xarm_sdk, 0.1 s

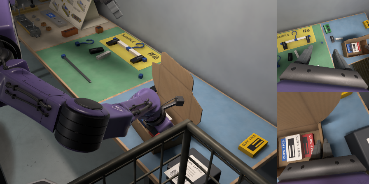R 546 -285 861, 53 6 -84, 10 -99 0, 11. L 512 178 1125, 52 -11 -85, -20 -98 0, 68. Base. Camera 149 -969 1632, 29 74 -60, 93 -36 1
right.set_servo_cartesian([545.6, -284.5, 860.7, -179.9, -32.4, 5.9])
right.set_gripper_position(95)
left.set_servo_cartesian([511.8, 178.3, 1124.6, -180.0, -31.9, -11.7])
left.set_gripper_position(611)
base.move(0.0, 0.0, 0.0)

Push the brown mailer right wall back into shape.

right.set_servo_cartesian([544.7, -284.8, 860.6, -179.7, -31.9, 5.1])
right.set_gripper_position(358)
left.set_servo_cartesian([511.9, 178.3, 1124.5, -180.0, -31.9, -11.7])
